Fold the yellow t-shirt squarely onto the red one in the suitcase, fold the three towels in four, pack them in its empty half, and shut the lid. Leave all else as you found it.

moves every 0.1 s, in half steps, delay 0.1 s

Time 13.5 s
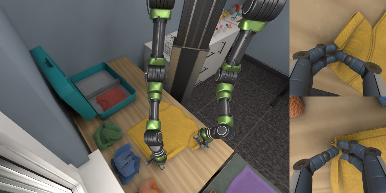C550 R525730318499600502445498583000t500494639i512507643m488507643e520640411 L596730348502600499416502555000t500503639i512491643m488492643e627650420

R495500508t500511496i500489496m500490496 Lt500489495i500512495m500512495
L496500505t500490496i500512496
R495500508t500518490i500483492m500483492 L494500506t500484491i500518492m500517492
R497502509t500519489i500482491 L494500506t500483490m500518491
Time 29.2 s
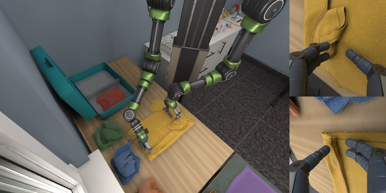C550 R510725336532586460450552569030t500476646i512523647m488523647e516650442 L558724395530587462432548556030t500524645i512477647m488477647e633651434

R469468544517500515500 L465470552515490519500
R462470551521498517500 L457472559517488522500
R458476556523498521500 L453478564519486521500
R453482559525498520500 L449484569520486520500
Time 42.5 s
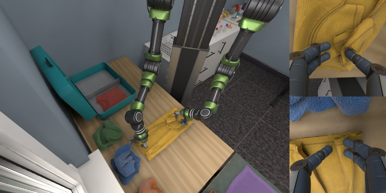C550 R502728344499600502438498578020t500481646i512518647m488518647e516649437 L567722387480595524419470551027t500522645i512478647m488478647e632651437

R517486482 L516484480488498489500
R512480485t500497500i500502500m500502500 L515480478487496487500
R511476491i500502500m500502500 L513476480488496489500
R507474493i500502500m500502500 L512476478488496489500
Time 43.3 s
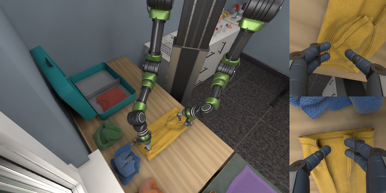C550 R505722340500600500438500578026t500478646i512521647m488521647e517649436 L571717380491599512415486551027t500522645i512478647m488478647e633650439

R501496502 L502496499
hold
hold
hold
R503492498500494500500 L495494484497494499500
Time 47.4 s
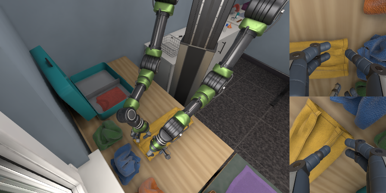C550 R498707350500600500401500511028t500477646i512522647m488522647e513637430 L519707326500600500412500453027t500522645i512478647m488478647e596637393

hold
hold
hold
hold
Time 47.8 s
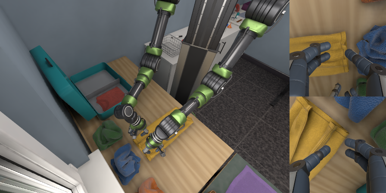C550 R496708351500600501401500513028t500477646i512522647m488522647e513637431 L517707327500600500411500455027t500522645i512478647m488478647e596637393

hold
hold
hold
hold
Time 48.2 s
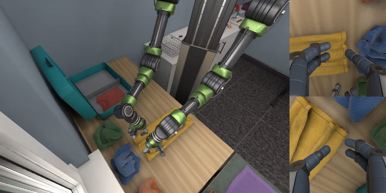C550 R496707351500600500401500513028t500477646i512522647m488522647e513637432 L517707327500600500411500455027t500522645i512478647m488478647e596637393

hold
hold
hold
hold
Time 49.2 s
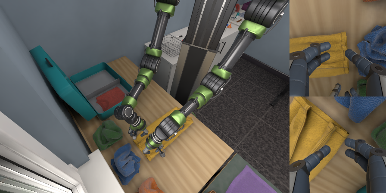C550 R496711351500600500401500513028t500477646i512522647m488522647e513642432 L517711327500600500411500455027t500522645i512478647m488478647e596642393

R502516501 L502516501
hold
hold
hold
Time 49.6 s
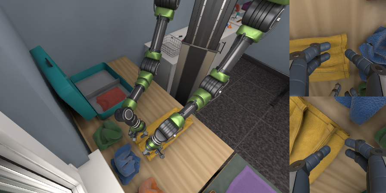C550 R496714351500600500401500513028t500477646i512522647m488522647e513644432 L517714327500600500411500455027t500522645i512478647m488478647e596644393

hold
R502506501500498500500 L502506501t500501500
R504512501500496500500 L500512503
R506522502500492503500 L500524506
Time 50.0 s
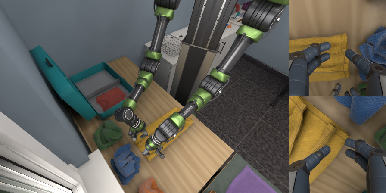C550 R496715351500600500401500512028t500477646i512522647m488522647e513644431 L517714327500600500411500455027t500523645i512478647m488478647e596644393

R509530502500490503500t500499500i500501500m500501500 L499530504501500498500t500501500i500499500m500499500
R509534502500488503500 L499536507
R509536502499486502500 L499538507501502498500
R509536502499486502500 L499540507501502498500
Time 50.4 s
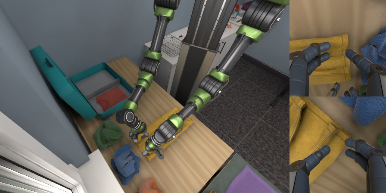C550 R497719351499600501400499507029t500476646i512522647m488522647e513643430 L517719328501600501411501455029t500524645i512478647m488477647e594643392

R509538502499486504500 L498540506
R507538504 L499540504
R506538502499494502500 L502538504
R503532503 L502532504
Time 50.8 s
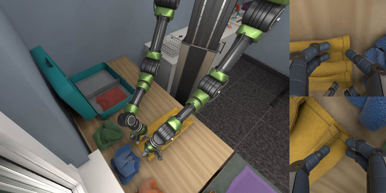C550 R498726351497600500400497500029t500476646i512523647m488522647e513641427 L516726328502600501410502456029t500524645i512477647m488477647e592641390

R502526501500498500500 L503524503
L502516501
L502508501
R502508504
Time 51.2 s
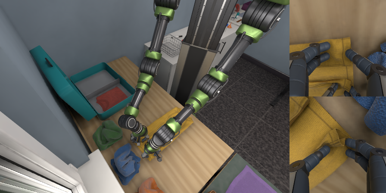C550 R498729351498600500400498499029t500476646i512523647m488522647e512640425 L516729328501600501410502456029t500523645i512477647m488477647e590640389

Rt500499500
Rm500501500
Rt500499500 Lt500501501
R503506503t500503499i500497499m500497499 L505506504t500498499i500503499m500503499
R507506504t500510497i500492498m500492498 L509506505t500490497i500509498m500509498
R509506505t500519493i500485495m500485495 L512506508t500479491i500517494m500517494
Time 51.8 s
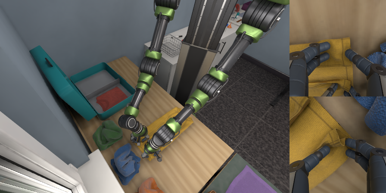C550 R499729351498600500400498499027t500477645i512522646m488522646e512640425 L516729328501600501410502456027t500522645i512478646m488478646e591640389

R512506505t500528487i500478491m500478491 L513504509t500471485i500524490m500524490
R512504505t500526486i500478491m500478490 L512502508t500475487i500522491m500522491
R513500506t500518491i500483494m500483494 L512500508t500483492m500516494
R513498506m500485494 L512498508i500516494
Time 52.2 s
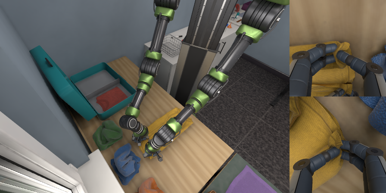C550 R500730351497600500400497499000t500496638i512508642m488508642e513641426 L517730329502600501410502456000t500506638i512491642m488492641e592642391

R513498506t500516492i500484494m500484494 L512498508t500483491i500517493m500515494
R512500505t500518490i500483492m500483492 L512500508t500482490i500518492m500517493
R512500505 L512500508t500481489
R510500504t500519489i500482492 L510500506i500518491m500517492
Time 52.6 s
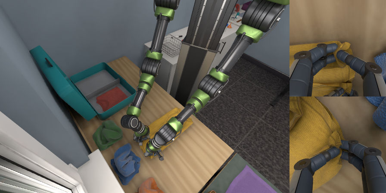C550 R502730352497600500400497499000t500495639i512508643m488507643e515642427 L519730330502600501410502456000t500506639i512492643m488493643e594643392

R509500505m500483492 L509500505t500480489i500519491m500517492
R507500504 L507500504
Ri500482491m500482491
Rt500520488 Lm500518491
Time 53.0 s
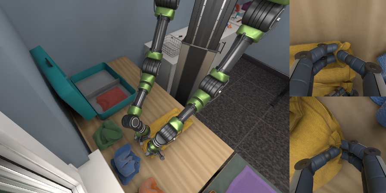C550 R503730352497600500400497499000t500495640i512507643m488507643e515642428 L520730331502600501410502456000t500506640i512492644m488493643e595644393

Rm500482491 Lt500479488
L503502503
hold
Ri500481491 Li500520490m500519491
hold
R503500503 L504500501
R503496503 L504496501t500479487
R503490505497502500500m500481491 L506490502499500502500m500519490
R505480507496502499500 L506482502499500504500
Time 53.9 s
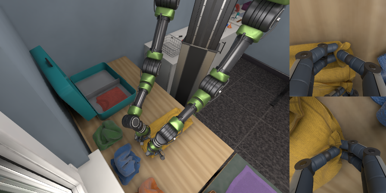C550 R503730352497600500400497499000t500495640i512507644m488507644e515643429 L520730331502600501410502456000t500506640i512492644m488493644e596644393

R505472507493502499500m500481490 L507472504498500506500
R505464507493502499500t500521487 L505464504499500507500
R503464508493504499500i500481490 L506464505499500507500
R502464507493504499500 L505464504499500507500
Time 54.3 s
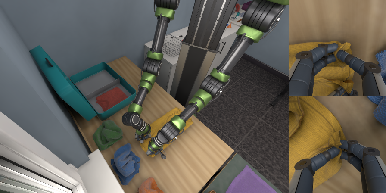C550 R503726353498600497400498501000t500495640i512507644m488506644e517646434 L521726331499600500410499456000t500506640i512493644m488493644e599647396

R502466507492504501500 L507466504498500509500
R503468505 L506468502
R503476505494502500500 L506474502498500506500
R503484503 L503484503
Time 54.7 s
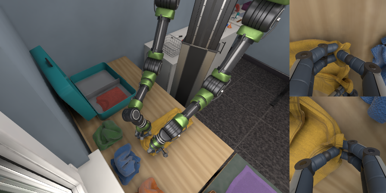C550 R504721354497600493400498503000t500495640i512507644m488506644e518648438 L522721331495600500410495456000t500506640i512493644m488493644e602649398

R502492504
hold
hold
hold
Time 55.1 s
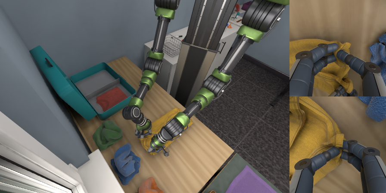C550 R504719354498600492400498503000t500495640i512507644m488506644e519649439 L522719332494600499410494456000t500506640i512493644m488493644e603649399

R502498501
hold
hold
R503498500
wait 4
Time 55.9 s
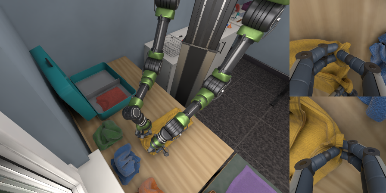C550 R504719354498600492400498503000t500495640i512507644m488506644e519649439 L522719332494600499410494456000t500506640i512493644m488493644e603649399

hold
R506486508499500502500 L508484507500500503500
R514472515496500502500 L514472512499500504500
R521458521493500505500 L521458519498500506500
R527448527491500508500 L526450525495500509500
R532444531489500509500 L532444528494500510500
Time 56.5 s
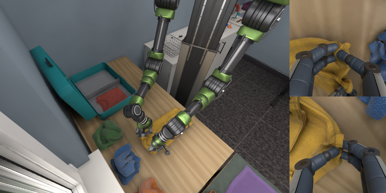C550 R506715356496599489400497503000t500495640i512507644m488506644e521651444 L523715333491600498411492456000t500506640i512493644m488493644e607651403

R536442535489500509500 L536442532495500512500
R539444537489500509500 L541444536495500512500
R541448539489500509500 L544446538496500510500
R545452542489500509500 L548452539496500510500
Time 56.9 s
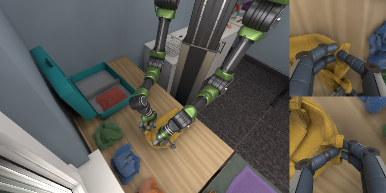C550 R511706361491598483400492504000t500495640i512507644m488506644e526655454 L529706338485599495411485456000t500506640i512493644m488493644e616655410

R548456545491500508500 L549454541495500509500
R550460546491500508500 L552460543495500509500
R551464548491500508500 L553464546495500509500
R553468549491500508500 L554470548496500510500
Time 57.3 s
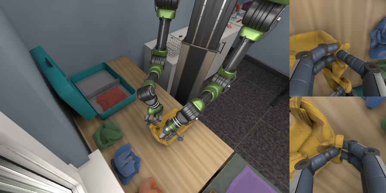C550 R518699367487597478401487504000t500495640i512507644m488506644e530657465 L536699344480598492412479457000t500506640i512493644m488493644e624657419

R554474550491500508500 L556474549496500510500
R557478550491500508500 L558480549495500512500
R559484552491500508500 L560484550494500510500
R559488552488500508500 L560490550495500509500
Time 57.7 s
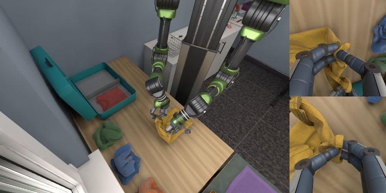C550 R527695375482595473402483505000t500495640i512507644m488506644e533658476 L545695352474596490414473457000t500506640i512493644m488493644e634657429

R559494554489500506500 L560492550495500509500
R559500554489500506500 L560498550496500510500
R557504553491500508500 L560504550496500510500
R559508552491500508500 L559510552495500509500
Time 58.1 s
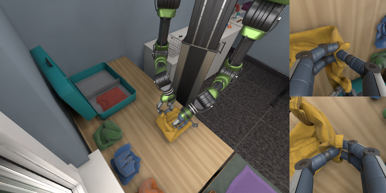C550 R536694383478592467402479506000t500495640i512507644m488506644e533657488 L554694359469594487415467458000t500506640i512493644m488493644e644656440

R557514550492500506500 L558514549496498507500
R557520550493500505500 L558518549498498506500
R556524549 L557522547499500504500
R555528546496500502500 L555528546497500503500
